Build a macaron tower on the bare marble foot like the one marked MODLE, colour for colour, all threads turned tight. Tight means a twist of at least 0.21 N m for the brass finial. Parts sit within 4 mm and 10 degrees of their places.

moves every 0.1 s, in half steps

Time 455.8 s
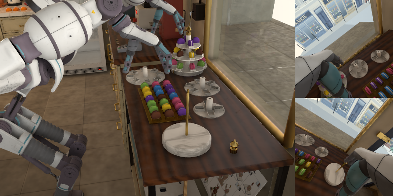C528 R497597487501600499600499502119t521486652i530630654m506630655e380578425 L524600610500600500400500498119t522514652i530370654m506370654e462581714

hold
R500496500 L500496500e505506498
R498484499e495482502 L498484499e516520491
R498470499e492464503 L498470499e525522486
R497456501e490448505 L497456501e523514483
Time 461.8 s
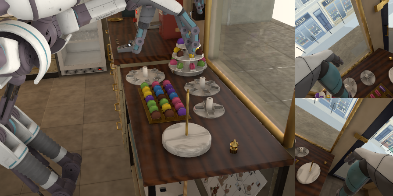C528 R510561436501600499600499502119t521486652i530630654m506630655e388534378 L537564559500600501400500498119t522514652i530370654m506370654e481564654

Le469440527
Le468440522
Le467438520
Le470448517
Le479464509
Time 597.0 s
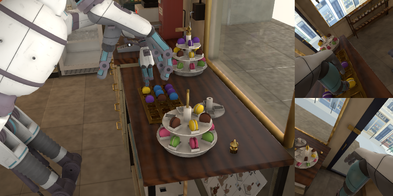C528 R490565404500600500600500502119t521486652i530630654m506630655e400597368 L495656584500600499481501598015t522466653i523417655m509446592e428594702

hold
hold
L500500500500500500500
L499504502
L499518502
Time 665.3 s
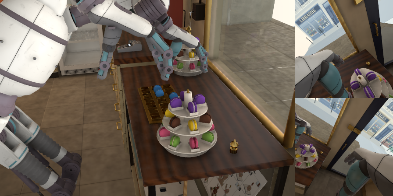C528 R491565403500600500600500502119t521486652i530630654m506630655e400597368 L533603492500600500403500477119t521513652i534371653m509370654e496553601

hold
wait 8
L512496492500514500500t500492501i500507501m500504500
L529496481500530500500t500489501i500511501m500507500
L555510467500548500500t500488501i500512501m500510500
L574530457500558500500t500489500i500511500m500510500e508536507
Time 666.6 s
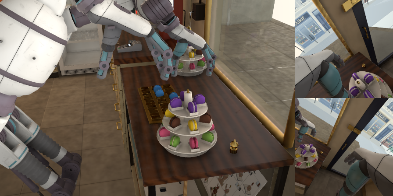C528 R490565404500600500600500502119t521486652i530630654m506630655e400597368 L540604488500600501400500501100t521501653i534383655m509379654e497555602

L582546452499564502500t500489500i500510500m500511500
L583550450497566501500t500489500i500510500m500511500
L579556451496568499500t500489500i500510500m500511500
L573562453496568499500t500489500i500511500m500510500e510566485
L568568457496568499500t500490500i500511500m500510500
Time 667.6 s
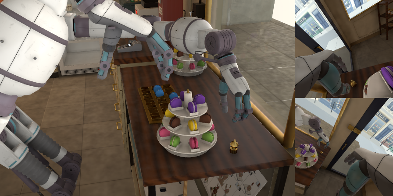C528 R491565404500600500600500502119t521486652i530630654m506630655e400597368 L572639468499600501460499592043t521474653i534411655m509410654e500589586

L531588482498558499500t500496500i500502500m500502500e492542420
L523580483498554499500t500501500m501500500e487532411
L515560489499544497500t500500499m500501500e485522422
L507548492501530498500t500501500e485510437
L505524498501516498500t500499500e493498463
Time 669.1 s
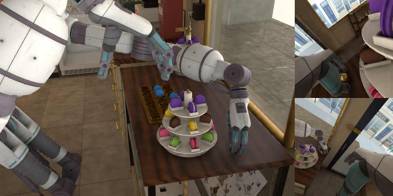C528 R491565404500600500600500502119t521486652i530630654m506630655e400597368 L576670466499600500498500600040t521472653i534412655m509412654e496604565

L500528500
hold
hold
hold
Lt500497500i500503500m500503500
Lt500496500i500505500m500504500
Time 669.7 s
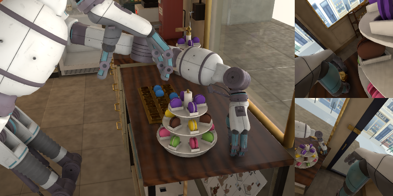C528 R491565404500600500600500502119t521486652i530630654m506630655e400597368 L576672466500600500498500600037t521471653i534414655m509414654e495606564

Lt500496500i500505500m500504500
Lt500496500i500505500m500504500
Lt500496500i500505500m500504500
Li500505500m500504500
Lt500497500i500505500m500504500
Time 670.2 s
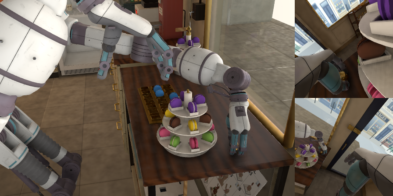C528 R491565404500600500600500502119t521486652i530630654m506630655e400597368 L576672466500600500498500600025t522465653i534421655m509419654e495606564

Lt500496500i500501500m500504500
Li500499500m500504500
Lt499500500i500501500m501500500
Lt500495499i499505499m500502499
Lt501489497i499507498m500505498
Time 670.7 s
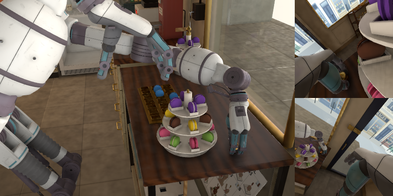C528 R491565404500600500600500502119t521486652i530630654m506630655e400597368 L576672466500600500498500600020t521463653i534424655m509422654e495606564

hold
Lt501489497i499506499m500506498
L500484500500496500500
L498454499500490500500e512472530
L497418503500476500500t501488497i499506498m499506498e522446560
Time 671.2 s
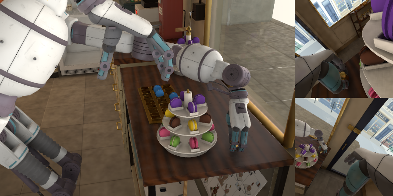C528 R491565403500600500600500502119t521486652i530630654m506630655e400597368 L576667466500600500493500600018t521462653i534424655m509423654e496604566

L492390505500458500500
L484388509500444500500t502486496i499507497m499507497
L477400509500438500500t502484496i499508498m500507497
L475418510498436499500i499508498
L473428509497436501500e501402548
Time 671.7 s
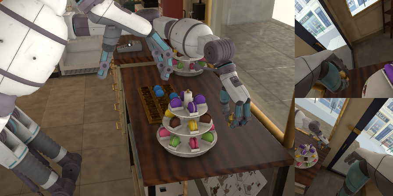C528 R491565404500600500600500502119t521486652i530630654m506630655e400597368 L572642468501600500446500584017t521461653i534424655m509424654e500583586

L470436510499436502500i498509497e497418531
L466438511499434502500e495436519
L462440511500430500500
L458442514500428500500
L454444515500428500500
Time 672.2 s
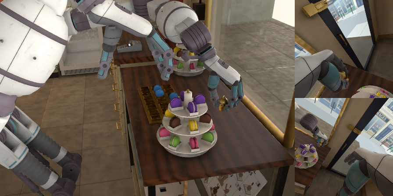C528 R491565404500600500600500502119t521486652i530630654m506630655e400596368 L564628470500600499411500545017t521461653i534425655m509424654e499565591

L451452518502430501500e486436475
L448454519502430501500e484434464
L444458519502428501500
L442462519504428501500
L444468519503428503500e496498449
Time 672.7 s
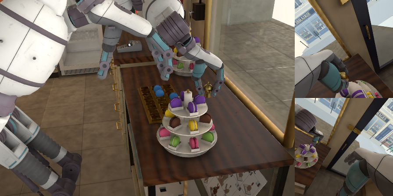C528 R491565404500600500600500502119t521486652i530630654m506630655e400597368 L549616476501600499402501479017t521461653i534425655m509424654e495551584

L447472516503430503500e498510450
L453480516503430503500t503485496e495506445
L458482514504428501500e485480439
L461486513503428503500e484482440
L466488511503430503500
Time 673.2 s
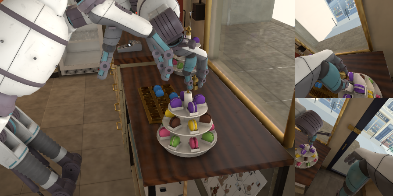C528 R491565403500600500600500502119t521486652i530630654m506630655e400597368 L538611480501600499432500426017t521461653i534425655m509424654e494549572

L474492507501436503500e490502447
L481496504501444503500e484486451
L489500502501460503500e483476459
L491498501501474503500e487480473
L496498500501488503500e493490485
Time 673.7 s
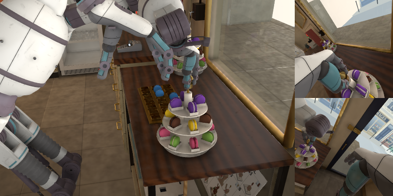C528 R491565403500600500600500502119t521486652i530630654m506630655e400596368 L535610481501600499463500407017t521461653i534425655m509424654e491546563

hold
hold
L500500500500500500500
L499502502501500498500t504485496
L497506501500500496500
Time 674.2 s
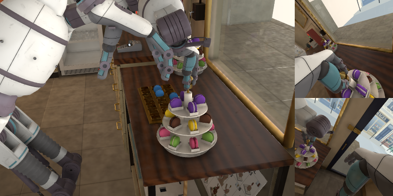C528 R491565403500600500600500502119t521486652i530630654m506630655e400597368 L534611481501600500465500406017t522461653i534425655m509424654e490546562

L497510503497500492500
L497512503
L499512502
L502512501
L503512499
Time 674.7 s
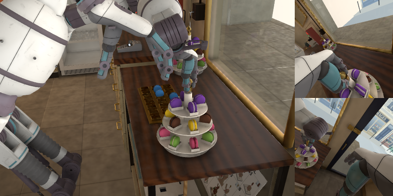C528 R491565404500600500600500502119t521486652i530630654m506630655e400597368 L534614481504600499465500406017t522461653i534425655m509424654e491547564

L500510500
L500510500
hold
hold
hold
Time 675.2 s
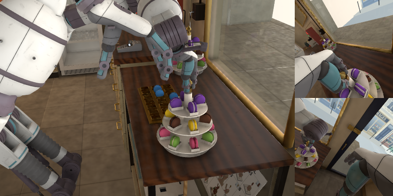C528 R490565404500600500600500502119t521486652i530630654m506630655e400597368 L534615481504600499465500406017t522462653i534425655m509424654e491548564

hold
hold
L500506500500502500500
L502506501502514505500
L502506501503534508500t502486496m500505498e501488515
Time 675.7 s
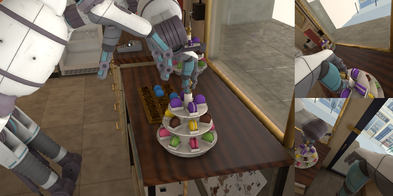C528 R490565403500600500600500502119t521486652i530630654m506630655e400597368 L534615481502600499459500409017t523462653i534425655m509424654e491548564

L502508501503568508500
L499506502501598503500e520504589
L499506502499614502500
L499506502499618502500
L499506502499618502500e510510626
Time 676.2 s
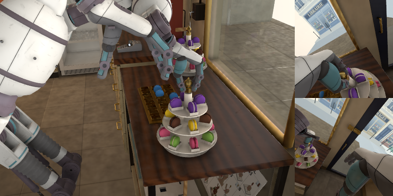C528 R491565404500600500600500502119t521486652i530630654m506630655e400597368 L534615481500600501404500473017t522461653i534425655m509424654e494547584

L499506502499618502500
L499506502497612501500e505532615
L499504502497606501500
L497504501497598501500e504548581
L497504501497590503500
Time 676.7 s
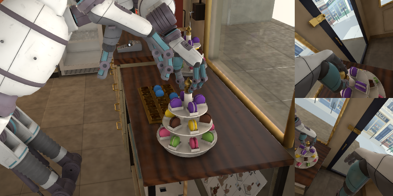C528 R491565404500600500600500502119t521486652i530630654m506630655e400597368 L534615482501600501420500560017t522461653i534424655m509424654e495554610

L497504501499584504500t502488497m500505499e506554547
L497504501499580502500
L498504499499580502500
L497502501499578502500e510560495
Re494494498 L497502501499578504500e508546484
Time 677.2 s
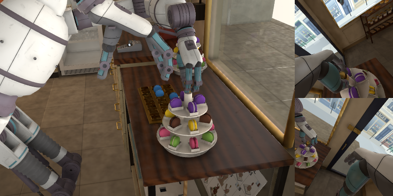C528 R491565404500600500600500502119t521486652i530630654m506630655e400597368 L534615482501600501476500597017t522461653i534424655m509423654e497568615

L498502499499578502500
L498502499499580502500
L498502499501586503500e512548430
L500502500501596503500
L498500499502604501500e508516388
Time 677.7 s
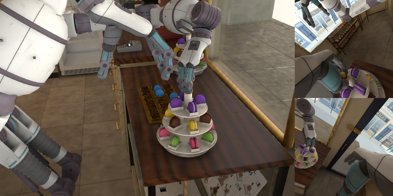C528 R491565403500600500600500502119t521486652i530630654m506630655e400596368 L535615482500600499549501587017t522461653i534425655m509424654e500579602

L498502499502610501500
L498500499503614499500e493470360
L498500499504614500500e481444358
L498498499504602500500
L498500499504582500500e477466397
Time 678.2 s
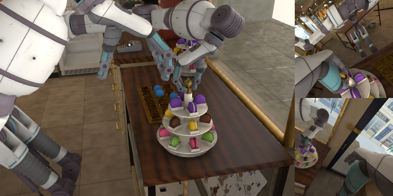C528 R491565403500600500600500502119t521486652i530630654m506630655e400596368 L534615481499600499599501512017t522462653i534425655m509424654e498574570

L498500499504566500500e474444422
L498500499503558497500e469406435
Re502504501 L500500500503556497500e458392431
L500500500503558499500e449398427
L500500500503560499500e447416424
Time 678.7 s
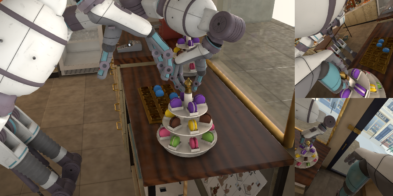C528 R491565404500600500600500502119t521486652i530630654m506630655e400596368 L534615481499600499592501461017t523462653i534425655m509425654e490555552

L502500501503560499500e448432435
L502500501501558498500e460450453
L499500502501554498500
L499500502501542498500
Lt501486496i498507498
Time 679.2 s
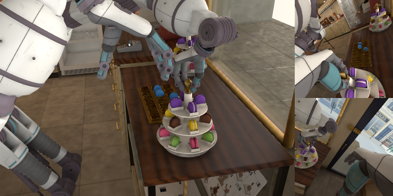C528 R491565403500600500600500502119t521486652i530630654m506630655e400596368 L534615481499600500567500425017t523462653i534425655m509425654e482543542

L500500500501506498500
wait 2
Lt500493498i499504499m500502499
L502500501t500501500i500501500m500501500
L502500501500498500500i500499500m500499500
L502500501500496500500
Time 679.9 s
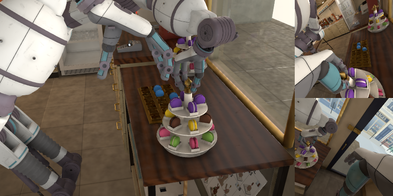C528 R491565403500600500600500502119t521486652i530630654m506630655e400596368 L534615481500600500566500425019t522464653i534424655m509424655e482543542

L504500500500480500500t500501500i500499500m500499500e500506496
L504500500500460500500i500499500m500499500
L502500501500434500500t500505500i500495500m500495500e525530529
L501502503500414500500i499492499m500493499e546548565
L501502503500400500500t499503500i499492499e556556594
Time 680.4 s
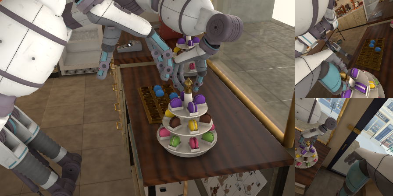C528 R490565403500600500600500502119t521486652i530630654m506630655e400596368 L535615481501600501591500459029t522468653i534418655m509418654e486549547

L502502505499396502500i500497500m500498500e556556617
L500498504497394501500e555556636
Re502500501 L499498504496392500500i500502500e548556651
L499496502496388500500
L499498502496386500500i500501500
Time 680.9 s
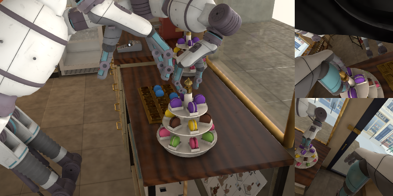C528 R491565403500600500600500502119t521486652i530630654m506630655e400597368 L535615482501600502592498540033t522469653i533415655m509416654e498560580

L497494501496384500500e497460644
L496496500496386500500e482434626
L496496500496392499500e468412601
L496498500496400499500e457394567
L497500501496408499500e446372531
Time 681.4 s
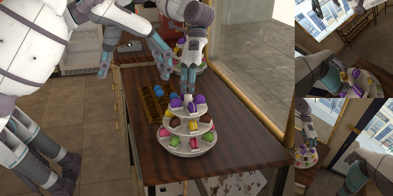C528 R491565404500600500600500502119t521486652i530630654m506630655e400597368 L535615482499600502510498599032t522469653i534416655m509416654e492543605

L498500499497416497500
L498500499497424497500
L496500499499430497500e409354423
L500498500499436497500e404366404
L500498500499446497500e413396403
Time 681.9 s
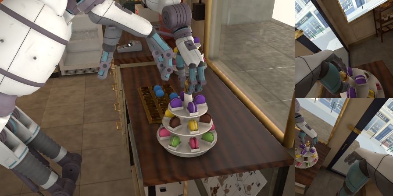C528 R491565404500600500600500502119t521486652i530630654m506630655e400597368 L534615481499600500448499585032t522469653i534416655m509416654e474509593

L499500502501454498500e426424412
L501502503501458498500e431440412
L501500503501458498500e448458433
L499500502501458498500e472480462
L500498500501452498500e486492475
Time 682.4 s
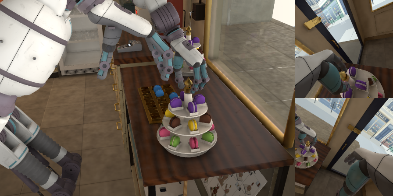C528 R491565403500600500600500502119t521486652i530630654m506630655e400597368 L534615482499600500419499559032t522469653i534416655m509416654e460496577

L500502500503442499500e490498470
L501500498501434498500e496504464
L500500496501426498500e508514467
L498500495501410498500e530536466
L499502497503396499500e551562466
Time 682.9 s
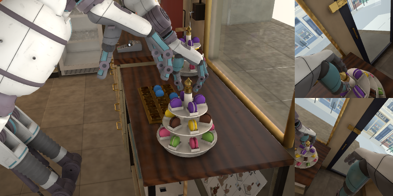C528 R490565403500600500600500502119t521486652i530630654m506630655e400597368 L534614481500600499400500502032t522469653i534416655m509416654e462499570

L501502498502390501500e567584464
L501502498502390501500e579606461
L500502496502388501500e584626459
L497502497502386501500e583646457
L497502497501384503500e576662456
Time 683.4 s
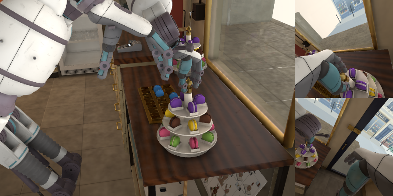C528 R491565403500600500600500502119t521486652i530630654m506630655e400597368 L535614481501600499442500419032t522469653i534416655m509416654e481525562

L498504499503390503500e553644452
L501504503503412503500e518582451
L497504501503440503500e493524457
L496500499501468503500
hold
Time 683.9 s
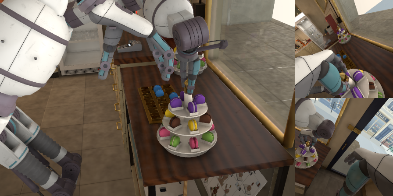C528 R491565403500600500600500502119t521486652i530630654m506630655e400597368 L535614481500600500505500400032t522469653i534416655m509416654e486543552

hold
hold
hold
hold
Lt500497500i500503500m500502500
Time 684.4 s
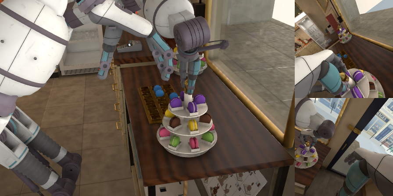C528 R491565404500600500600500502119t521486652i530630654m506630655e400597368 L535615481500600500506500400032t522469653i534416655m509416654e486544552

Lt500495500i500506500m500505500
Lt500495500
Lt500495500i500506500m500505500
Lt500496500i500506500m500505500
Lt499500500i500506500m501500500
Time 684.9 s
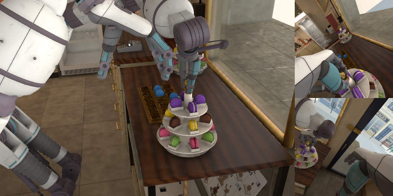C528 R491565404500600500600500502119t521486652i530630654m506630655e400597368 L535614481500600500506500400020t522463654i534424655m509422655e486544552

Lt500496499i500502499m500501499
Lt501490497i499503498m500504498
Lt501488497i499504498m499505498
hold
L499500502500504500500i499506498m500506498
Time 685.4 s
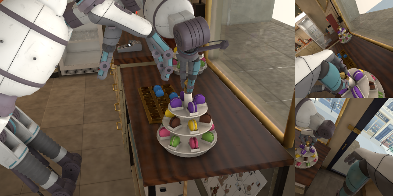C528 R491565403500600500600500502119t521486652i530630654m506630655e400597368 L535615481500600500506500400018t522461653i534424655m509422654e486544552

L499500502500522500500e509504516
L499500502500544500500e518512537
L499502502500576500500e528518568
L499500502498600499500t501488496
L499500502500614500500t501487496i499507498m500506498e529508605
